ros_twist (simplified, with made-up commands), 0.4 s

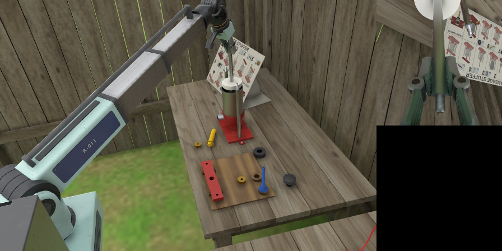R 669 -696 394, 28 -32 -90, 75 66 0, 15. Base. Camera -569 -367 936, 82 -7 -57, -17 -98 -13

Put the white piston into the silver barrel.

twist: {linear: {x: 0.000, y: 0.000, z: -0.035}, angular: {x: 0.00, y: 0.00, z: 0.00}}
gripper: {position: 0.000}
cmd_vel: {linear: {x: 0.000, y: 0.000}, angular: {z: 0.000}}
